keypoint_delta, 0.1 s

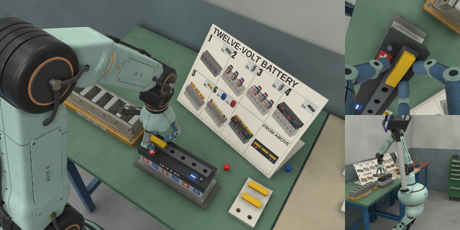R -37 802 508, -1 100 -2, 56 2 83, 35, tips 0 -29 147, 19 14 145, -19 14 145. Base. Camera 938, 0 80 59, 100 -1 0

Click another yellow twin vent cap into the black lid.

R501494500497500496503500504t500501500i505500502m495501501 B500500500
